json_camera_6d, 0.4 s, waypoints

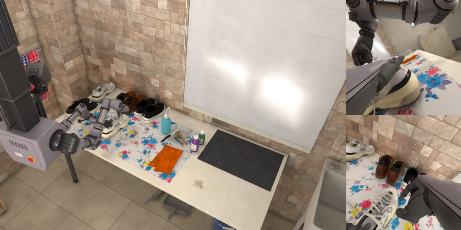R -411 -3 2223, -23 69 69, 50 -52 69, 8, tips 15 31 125, 22 65 126, 5 43 74, -11 41 65, -27 38 59. L -563 129 2239, 39 86 33, -84 18 51, 29, tips 56 -104 74, 30 -143 97, 5 -153 102, -20 -143 99, -44 -122 86. Base. Camera 2333, 2 -77 -64
{"right": {"position": [-0.411, -0.003, 2.223], "rotation": [-0.834, -0.503, 0.226, 0.501, -0.520, 0.692], "gripper": 0.008, "thumb": [0.015, 0.031, 0.125], "index": [0.022, 0.065, 0.126], "middle": [0.005, 0.043, 0.074], "ring": [-0.011, 0.041, 0.065], "little": [-0.027, 0.038, 0.059]}, "left": {"position": [-0.563, 0.129, 2.239], "rotation": [-0.380, 0.481, -0.790, -0.837, 0.184, 0.515], "gripper": 0.029, "thumb": [0.056, -0.104, 0.074], "index": [0.030, -0.143, 0.097], "middle": [0.005, -0.153, 0.102], "ring": [-0.020, -0.143, 0.099], "little": [-0.044, -0.122, 0.086]}, "base": [0.000, 0.000, 0.000]}

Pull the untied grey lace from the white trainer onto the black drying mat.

{"right": {"position": [-0.424, 0.001, 2.213], "rotation": [-0.803, -0.531, 0.271, 0.519, -0.397, 0.757], "gripper": 0.003, "thumb": [0.015, 0.033, 0.125], "index": [0.022, 0.060, 0.126], "middle": [0.005, 0.043, 0.075], "ring": [-0.011, 0.041, 0.066], "little": [-0.027, 0.038, 0.060]}, "left": {"position": [-0.568, 0.145, 2.246], "rotation": [-0.359, 0.449, -0.818, -0.872, 0.152, 0.466], "gripper": 0.014, "thumb": [0.051, -0.105, 0.074], "index": [0.028, -0.129, 0.111], "middle": [0.005, -0.153, 0.103], "ring": [-0.020, -0.141, 0.101], "little": [-0.044, -0.121, 0.086]}, "base": [0.000, 0.000, 0.000]}
